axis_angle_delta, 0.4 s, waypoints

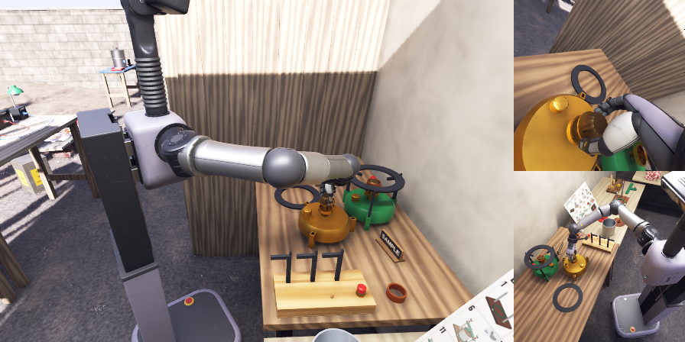R 509 -264 143, 0 -2 -100, 44 90 -2, 45, tips 12 10 104, 20 68 106, 5 68 105, -8 34 55. Base. Camera -122 -831 697, 46 75 -48, 85 -53 -1

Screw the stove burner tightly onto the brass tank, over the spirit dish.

position: 0.1 0.2 0.1; rotation: 0.01 0.00 1.00 55.3; thumb: 0.0 0.0 0.0; middle: 0.0 0.0 0.0; ring: 0.0 0.0 0.0
base: 0.0 0.0 0.0
